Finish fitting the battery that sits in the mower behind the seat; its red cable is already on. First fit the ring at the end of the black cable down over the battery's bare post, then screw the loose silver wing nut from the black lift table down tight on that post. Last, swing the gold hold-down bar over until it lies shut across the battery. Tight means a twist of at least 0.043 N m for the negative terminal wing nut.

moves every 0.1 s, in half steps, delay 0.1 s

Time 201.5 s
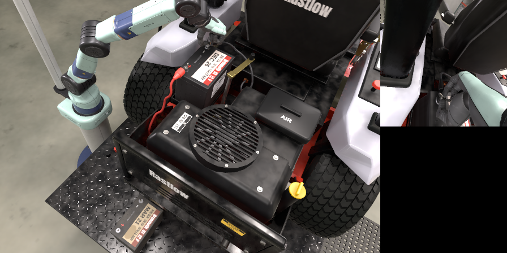C557 R533655440500600500588500548001t518533607i518556608m506544563r490541557l478541551e432656438

R500498500m500502499r500501499l500501499
hold
R500496500
R500494500r499502499
hold
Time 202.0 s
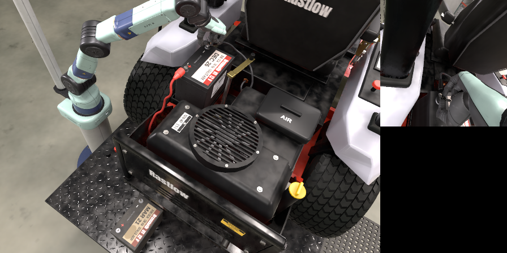C557 R533654440500600500588500548002t518533607i518556608m506545563r490542556l478542551e433656438

hold
hold
R499488494498502500500
R497478486500506500500
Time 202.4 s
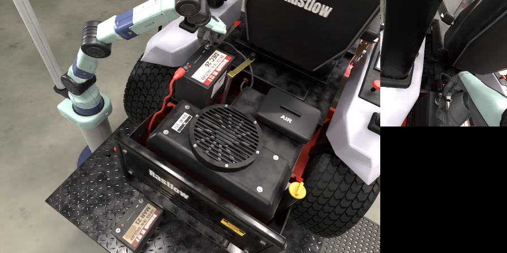C557 R533653439500600500588500548002t518533607i518556609m506545563r490543555l478542551e434657438

R495482465500514500500
R493496447500520500500
R490514437500524502500
R490526439500526502500
